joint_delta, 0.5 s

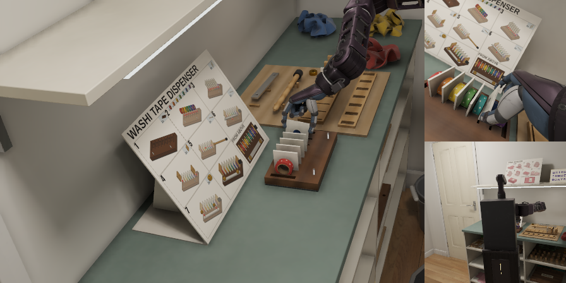R joints 83 32 -107 108 27 -66 118, 553 -38 74, 20 27 -94, 95 -27 13, 37, tips 14 6 105, 13 73 105, 6 38 53, -8 36 47, -18 35 43. Torso joints 661. Base. Camera 530 1129 785, 18 -83 -53, -98 -12 -14

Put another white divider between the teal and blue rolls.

R507481502477559495469485t499514499i500485499m500500500r500499500l500500500
